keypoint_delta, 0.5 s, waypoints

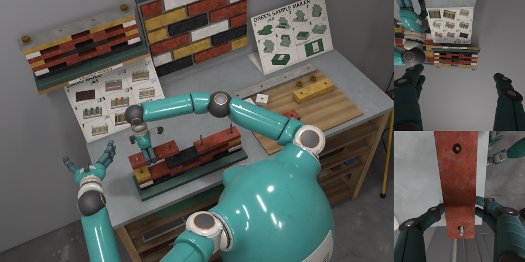R -316 1225 940, 0 100 0, 40 0 -92, 49, tips 0 -33 145, 12 34 146, -12 34 146. L -437 961 760, -27 24 93, -96 0 -28, 126, tips 0 75 145, 12 -74 147, -12 -74 147. Base. Camera 1421, -8 76 65, 99 10 0

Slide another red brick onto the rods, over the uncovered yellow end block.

R500558500506500487494500514t500534487i500471492m500471491 L500500500 B500500500
